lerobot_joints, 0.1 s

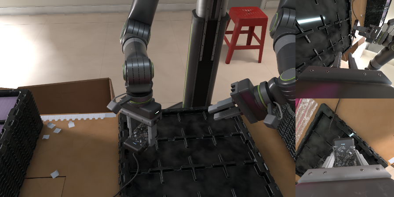R joints 22 21 82 22 -94 44, 559 -346 93, 16 2 -99, -65 -75 -12, 61. L joints 46 -15 46 45 -90 3, 547 -139 166, -27 -73 -63, -17 -60 78, 20. Torso joints 786. Camera 1065 -353 665, -76 4 -65, 5 100 0
{"right_j1.pos": 21.8, "right_j2.pos": 21.3, "right_j3.pos": 81.8, "right_j4.pos": 22.2, "right_j5.pos": -94.0, "right_j6.pos": 44.2, "right_grip.pos": 56, "left_j1.pos": 46.1, "left_j2.pos": -14.6, "left_j3.pos": 45.7, "left_j4.pos": 45.1, "left_j5.pos": -89.8, "left_j6.pos": 2.8, "left_grip.pos": 18, "t1.pos": 785.7}

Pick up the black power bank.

{"right_j1.pos": 23.8, "right_j2.pos": 16.0, "right_j3.pos": 83.2, "right_j4.pos": 18.9, "right_j5.pos": -96.7, "right_j6.pos": 47.8, "right_grip.pos": 47, "left_j1.pos": 43.0, "left_j2.pos": -13.4, "left_j3.pos": 44.2, "left_j4.pos": 53.7, "left_j5.pos": -84.8, "left_j6.pos": -1.6, "left_grip.pos": 18, "t1.pos": 785.8}
